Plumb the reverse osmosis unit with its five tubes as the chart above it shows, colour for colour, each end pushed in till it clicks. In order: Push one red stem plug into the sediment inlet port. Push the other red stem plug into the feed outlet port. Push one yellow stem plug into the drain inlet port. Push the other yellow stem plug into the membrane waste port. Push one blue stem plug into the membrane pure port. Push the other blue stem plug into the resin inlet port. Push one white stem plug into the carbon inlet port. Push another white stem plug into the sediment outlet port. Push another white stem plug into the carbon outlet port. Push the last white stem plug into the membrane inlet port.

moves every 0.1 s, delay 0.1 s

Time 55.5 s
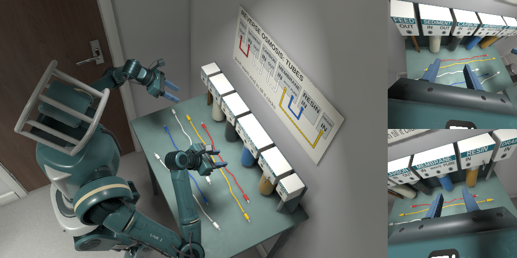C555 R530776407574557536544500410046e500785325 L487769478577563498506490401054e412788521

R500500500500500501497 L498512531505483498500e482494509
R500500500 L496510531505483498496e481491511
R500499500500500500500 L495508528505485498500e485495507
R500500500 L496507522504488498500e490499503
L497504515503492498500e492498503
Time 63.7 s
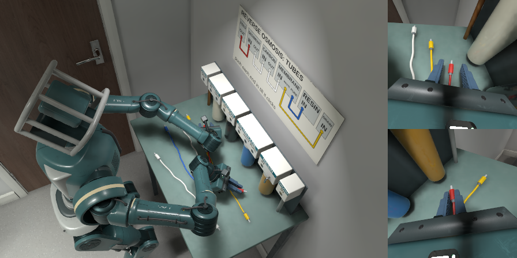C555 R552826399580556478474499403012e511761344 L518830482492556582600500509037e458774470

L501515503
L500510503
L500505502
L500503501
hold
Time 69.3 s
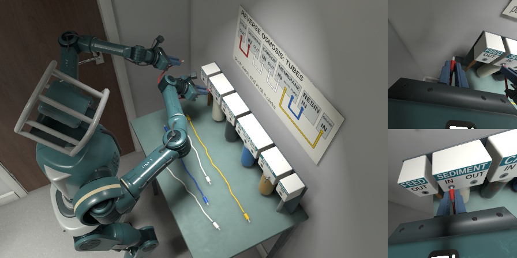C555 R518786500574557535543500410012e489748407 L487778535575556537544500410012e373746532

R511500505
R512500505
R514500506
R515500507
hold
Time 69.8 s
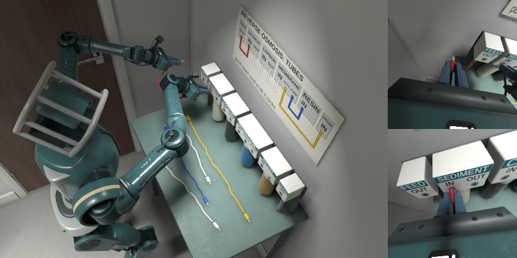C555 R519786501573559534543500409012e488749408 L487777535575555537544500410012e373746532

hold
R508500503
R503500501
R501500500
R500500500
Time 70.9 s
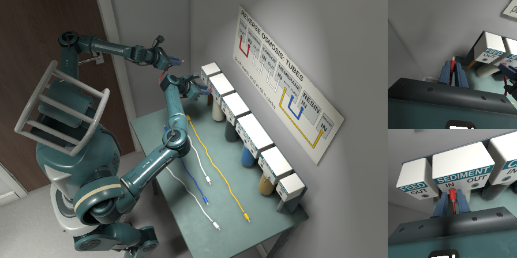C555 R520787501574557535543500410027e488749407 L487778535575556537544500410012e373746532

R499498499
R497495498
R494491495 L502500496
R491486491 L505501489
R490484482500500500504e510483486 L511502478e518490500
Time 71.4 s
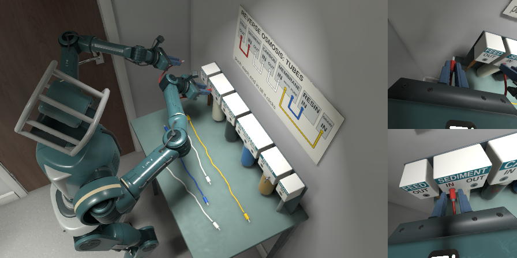C555 R519785500574557535543500410027e489747406 L488778535575556536544500410012e373746532

R490485470 L517503466
R491488459500500500506 L522504458500500501500
R493490452 L523506456
R495492448499500500504 L522508464499500500500e539490495
R495493448 L519512478
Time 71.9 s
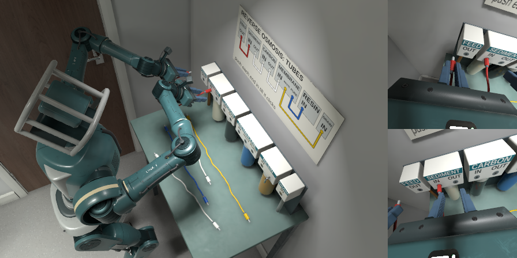C555 R514777483574557536543501410037e498739393 L497780517574557536544501410012e389741532

R495494455499500501503 L515513491
R496496465 L511513500
R498497478 L508509503
R499499490 L504505502
L502501501
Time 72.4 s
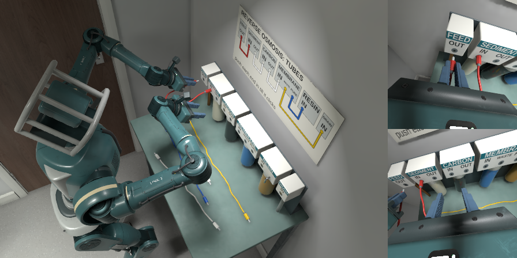C555 R512774462574558536544500410044e505736375 L504786511574557536544500410012e400741530

R500500500500500500500
L501499501
hold
L500500500
hold
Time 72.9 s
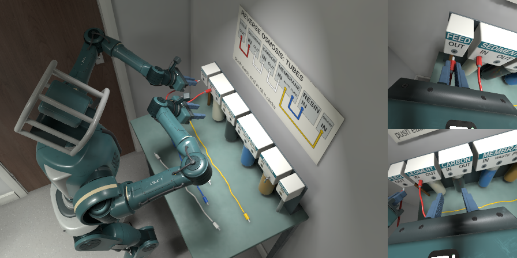C555 R511774461574558536544500410044e505736375 L505787512574557536544500410012e400741530

hold
L502500501
L504500503500501500500
L505500503
L505501503500501500500
L505500502
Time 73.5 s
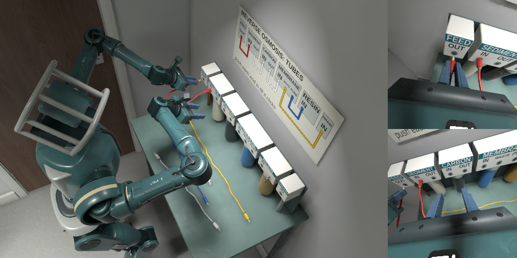C555 R511774461574558536544500410044e505736375 L507787513575557535543500410012e401741530

L505500503500501500500
L505500503
L506500503
L507500503
L507500503
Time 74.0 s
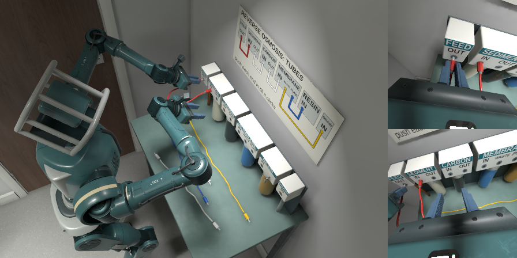C555 R511774461574558536544500410044e505736375 L510787514575557534542500409012e402741530

L507500504
L508500504501500499500e505497498
L509500505
L511499505
L511499506
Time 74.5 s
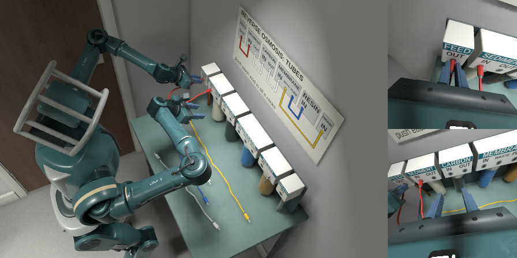C555 R511774461574557536544500410044e505736375 L512787515575557534542500409012e404740529

L510499505
L510499506
hold
L506499504
L502499502
L500499501
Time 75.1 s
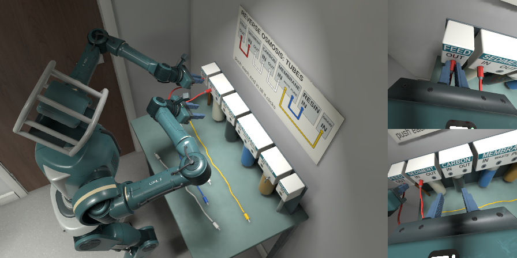C555 R511774461574557536544500410044e505736375 L513787516574557534542500409012e405740529

L499499500
hold
hold
L499499500500500500515
hold
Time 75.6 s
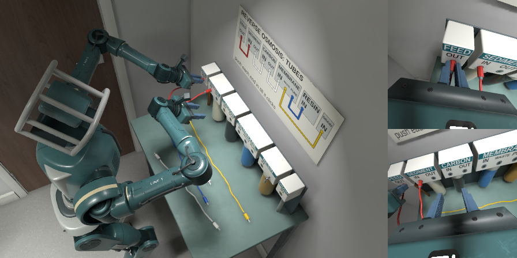C555 R512774461574558536544500410044e505736375 L513787516575556534542500409012e404741529

hold
hold
L500500500
L498497499
L496493497
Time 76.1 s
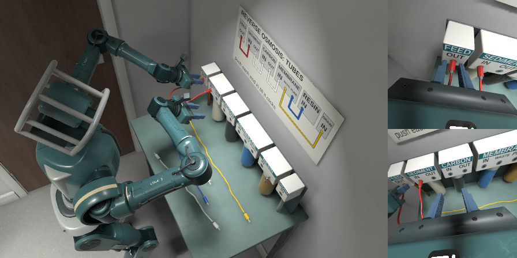C555 R511774461574558536544500410044e505736375 L512787516575556534542500409027e404741529

R501500499 L491488494
R502501496 L486485489500499500507
R504502491 L481483480e492489499
R507502486 L477484470499499501512e494487498
R509502482 L476487465e499489497
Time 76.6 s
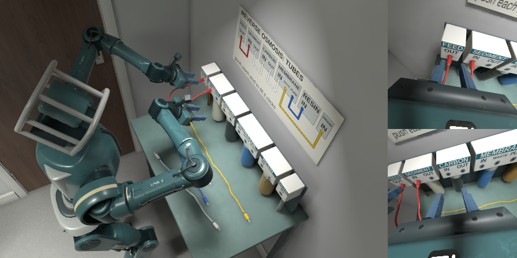C555 R513775459574558536544500410044e506736373 L505779509575556535542500409038e400738529

R509502482500500499500 L477490466500499501500e502490497
R507502486 L482493473
R504501490 L489496482
L496498492
L499500498500500500503
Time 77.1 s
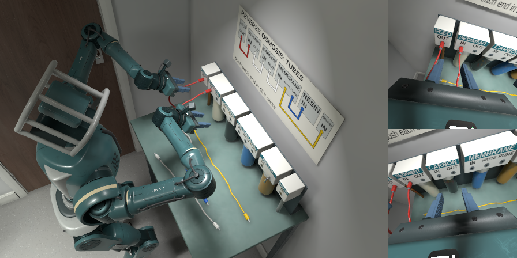C555 R516775451574557536544500410044e508737364 L495775495574557536543500410041e401733528

R500500500
hold
L500500500
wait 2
B499498500
B495492500
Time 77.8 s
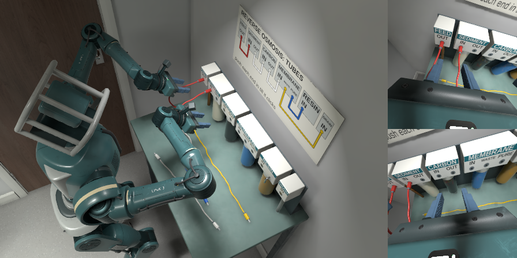C555 R516775451574557536544500410044e508737364 L495775495574557536543500410044e401733528

B490483500
B487476500
B485473499
B486474499
B489479500
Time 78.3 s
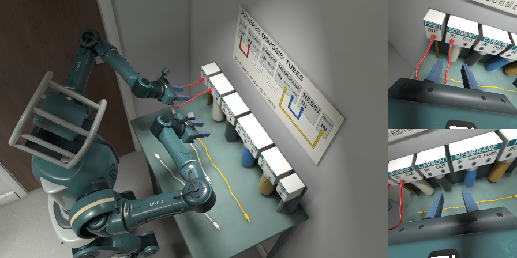C555 R516775439574557536543500410044e507737353 L495775482574557536543500410044e401733517

B494488500
hold
hold
hold
hold
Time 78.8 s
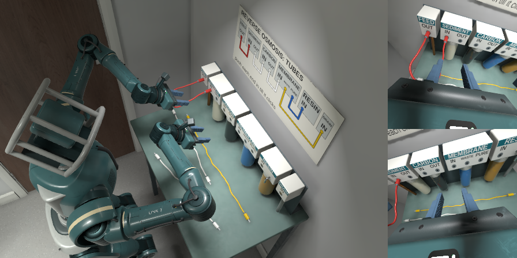C555 R516775434574557536544500410044e507737346 L494775478574557536543500410044e401733510

hold
hold
hold
R502502497500502500500 L499502499500499500500
R504505494500504500500 L498504498500497500500
R508510489500508500500 L497508497500495500500
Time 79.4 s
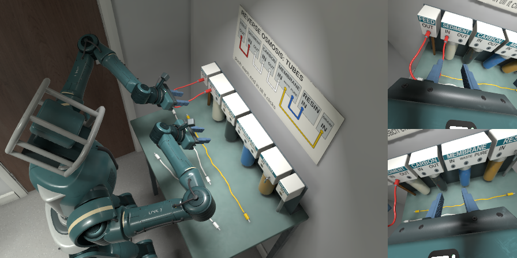C555 R516776433574557535542500409044e507737347 L494775478574557536544500410044e401733510

R512515484500511500503 L495511496500492500500
R516519478500514500500 L493514495500490500500
R519522474500517500504 L492516493500489500500
R520524473500519500500 L492518492500488500500
R520524473500519500500e501508501 L492519493500487500500
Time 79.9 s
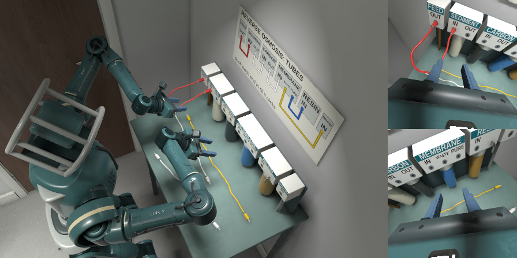C555 R524785422581557515518500402049e508742346 L491783475566557548559500419044e409734508

R520525472500519500500e500501501 L491519493501486500500
R520524472500519500503e499497502 L491518493501487500500
R519524472500519500500e499499503 L491518493500487500500e526505486
R519524472500519500500e500500503 L491519493500487500500e526501483
R519524472500519500500e501506502 L491518492500487500500e526498480
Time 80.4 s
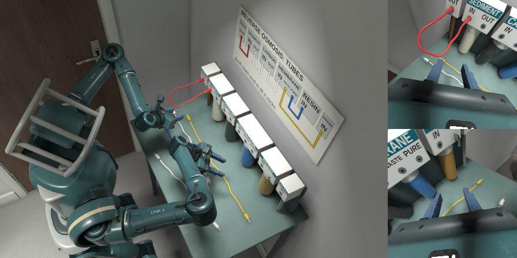C555 R535798407581557486482500402052e509743346 L486793471553557563577500436044e424736501

R519524473500519500504e502513501 L492518493500487500500e524498480
R518522475500517500500 L495517498500486500500e521498480
R517521476499516500500 L499516503500485500500e518499482
R515519478500515500500 L505514509500484500500e514505488
R513517481500513500500 L509513514500483500500e512510491
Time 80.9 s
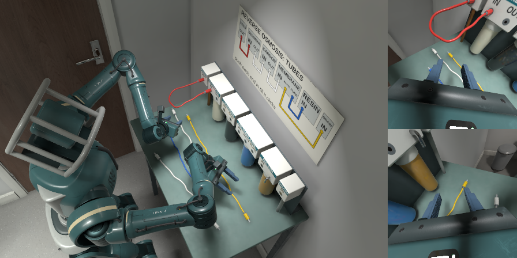C555 R544811393572556460452500413056e509750346 L484802470535556575591500458044e436736491

R512515483500512500500 L513512519500482500500
R511514484500511500503 L516511523500482500500
R511513485500511500500 L517510523500482500500
R511513485500511500500 L517510523500482500500
R511514485500510500500 L517510523500482500500
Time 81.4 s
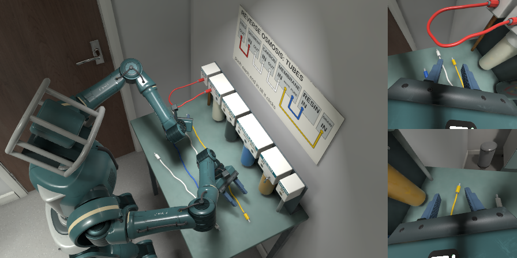C555 R551818384562556445433500425059e510756346 L491808481507556583600501491044e442742487

R510514485500510500500 L517510523500482499500
R509512487500509500500 L515509520500484499500
R507509490500507500500 L511507516500488500500
R505506493500505500500 L508504511500492500500
R503504495500503500500 L505502507500495499500
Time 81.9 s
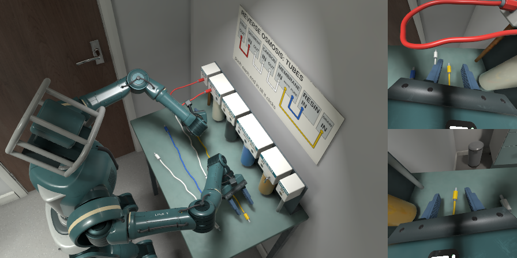C555 R556825377552556436422500437059e509761347 L499813491483556581598501520044e448751481

L502501503
hold
L500500500500500500500
hold
hold
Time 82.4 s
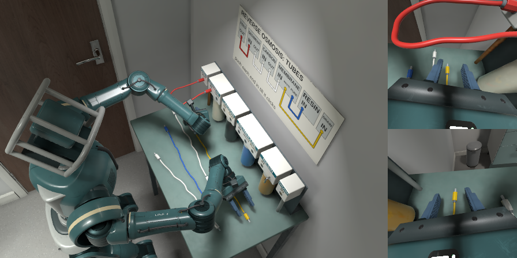C555 R556825376551556435421500438059e509762347 L500813493481556580597500523044e449752480

R501503499500501500469
R501507498
R502513497
R503516496
R503515496500501500500
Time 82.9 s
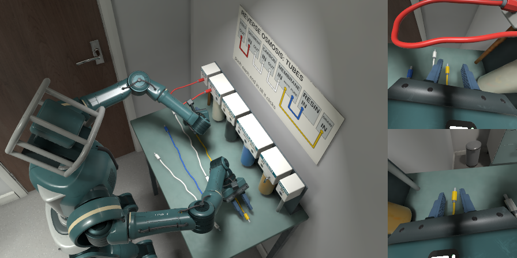C555 R557829375550556434421500439031e509764347 L500813493481556580597500523044e449752480

R502513496
R501509497
R501505498
hold
hold
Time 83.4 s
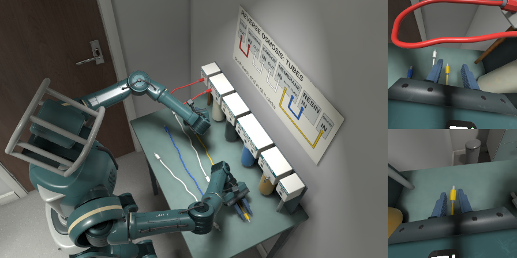C555 R558834373550556434420500440028e509767348 L500813493481556580597500523044e449752480

R500500501500500500472
hold
R500500500
hold
hold
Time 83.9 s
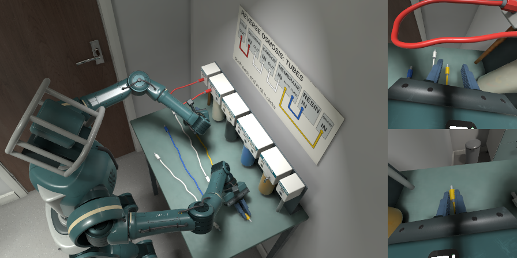C555 R558834374550556434420500440012e509768348 L500813493481556580597500523044e449752480

R500497500500499500500
R501495500500498500500
R502492500500495500500
R504490499500491500500
R506491499500486499500
R506493499500483499500 L501501500500500500503
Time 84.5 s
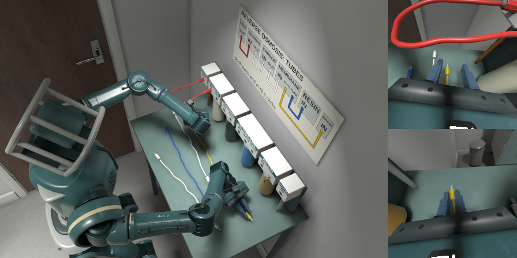C555 R559831374555556438425500434012e509765344 L500813493481556580597500523044e449752480

R506494500500482500500 L501504498500501500500
R507494500500481500500 L502507495500503500505
R507494500500481500500e501484478 L503513492501505500500
R506494500500482500500 L504518490501507500505
R506495500500483500500 L504521488500507500500
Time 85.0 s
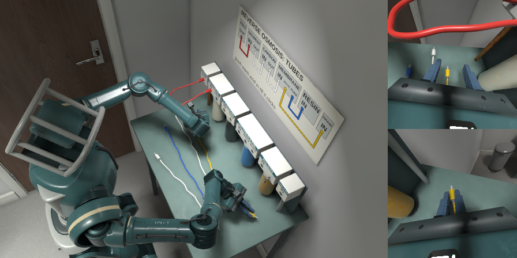C555 R562828373573556460451500413012e510758333 L501816491484556581598500519052e449754479

R506495500500485500500 L504519488500507500500
R504497499500489500500 L503515491500506500500
R502498500500493500500 L502510494500504500500
R501499500500496500500 L501505497
L500502499500501500503
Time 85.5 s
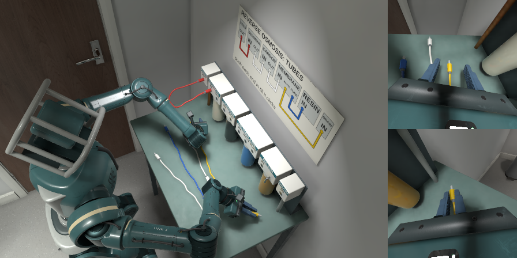C555 R565826373580556478473500404012e509754324 L503825485493556583600500508057e451758476

L500500500500500500500
hold
L500500500
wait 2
L500503502500500500467
L499507503
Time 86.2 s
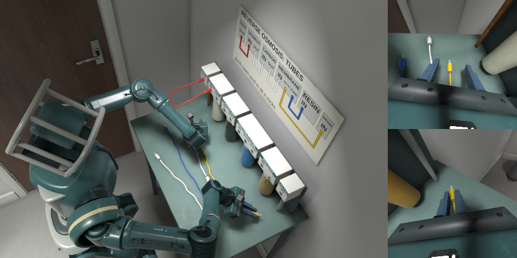C555 R565826373580556479475500403012e509754323 L503826485494556583600500508060e451759476

L499513505
L499517506
L500516506
L500514505
L500509503
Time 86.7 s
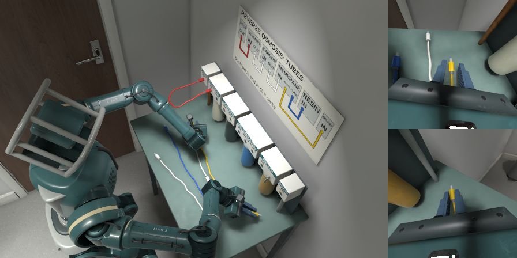C555 R565826373580556479475500403012e509754323 L502832488493556583600500508027e451763476

L499506502
hold
hold
L501500500500500500473
hold
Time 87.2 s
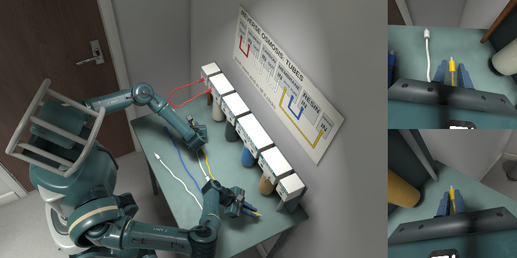C555 R565826373580556479475500403012e509754323 L502835489494556583600500508027e450765476

L500500500
hold
R500499500 L500499500
R499498500 L500497498500501500500
R498496499 L499493496500502500500
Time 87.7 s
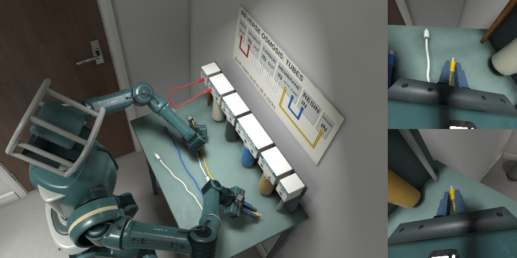C555 R565826373580556479475500403012e509754323 L502835489494556583600500508012e451765476

R493493496500499500500 L498487489500504500500
R487490493500498500500 L497482480500507500500e500483502
R481488489500497500500 L496477469500511500500e501477500
R476488487500496500500 L494475461500514501500
R473488486500496500500 L493474456500515501500
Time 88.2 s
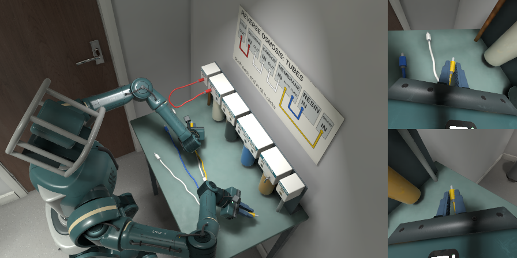C555 R559822370581556481478500403012e508751317 L501827480503556583600500496012e450757477

R472488485500495500500 L493473453500516500500
R472487485500495500500e490491476 L493473454500517500500
R472487485500496500500e489494475 L494473454500517500500
R475487487500496500500e487503471 L496473455500516500500e504469481
R479486488500494500500e485506470 L500474457500516500500e503468478
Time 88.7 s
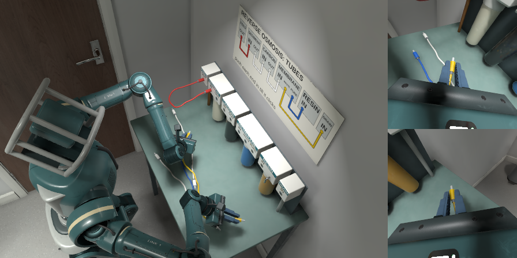C555 R546815363582556488486500401012e503747303 L497814458526556579595500469012e452746473

R490482493500492500500e483500471 L510474462500517500500e501474483
R503477500500490500500e482501472 L520474469500517501500
R518473506500487501500e481501474 L533474477500517501500
R529470510500485500500e484497480 L543475481499518500500
R534468513500484500500 L548475484499518500500
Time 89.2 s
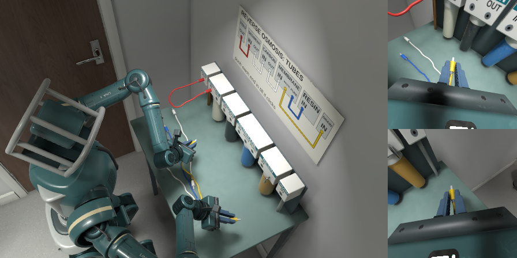C555 R542804361582557502503500400012e494748288 L504799437550556566579501439012e453733464

R535468514500483500500 L549475485500518499500e499497501
R535468514500483500500 L549476485500518499500
R534469514500484500500 L548477487500517500500
R531477513500486500500 L544483490500515500500
R528485512500489499500 L538491493500512499500
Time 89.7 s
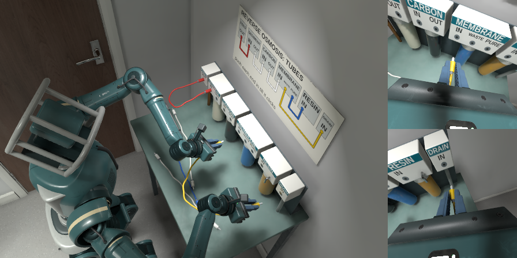C555 R561787368578557527532500405012e490744284 L530786429569556546555501417012e452731463

R522496510500493499500 L528501498500508499500
R516505507500496500500e507495510 L520507501500505500500
R510507505 L512508503
R506506503 L506507503
R503504501 L503503502
